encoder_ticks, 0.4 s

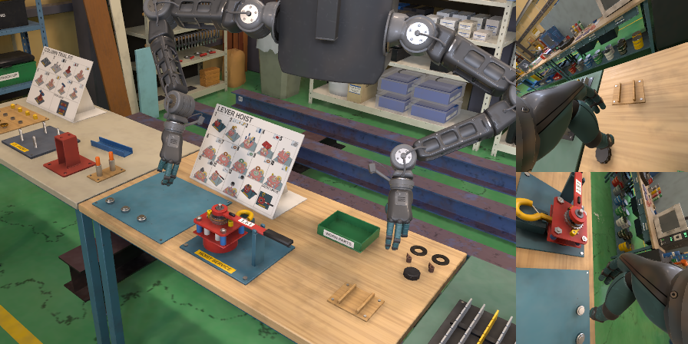R joints 27 93 -73 128 24 -38 31, 343 -416 180, -1 -41 -91, 84 50 -23, 57, tips 15 11 124, 23 83 126, 6 83 126, -10 40 66. L joints 20 72 -76 128 -4 -63 99, 333 283 126, -1 -1 -100, -97 -23 1, 53, tips 15 -13 124, 24 -81 125, 6 -81 126, -10 -40 66. Torso joints 608. Base. Camera 1581 371 947, -83 -32 -46, -37 93 2
2354,3109,1222,3499,2324,1614,2403,57,15,11,124,23,83,126,6,83,126,-10,40,66,2271,2868,1185,3509,2005,1329,3174,53,15,-13,124,24,-81,125,6,-81,126,-10,-40,66,608,0,0,2048

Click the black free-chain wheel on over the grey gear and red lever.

2353,3113,1222,3497,2328,1618,2395,57,15,11,124,23,83,126,6,83,126,-10,41,65,2199,2898,1178,3418,1928,1393,3312,53,15,-13,124,24,-81,125,6,-81,125,-10,-41,65,608,0,0,2048
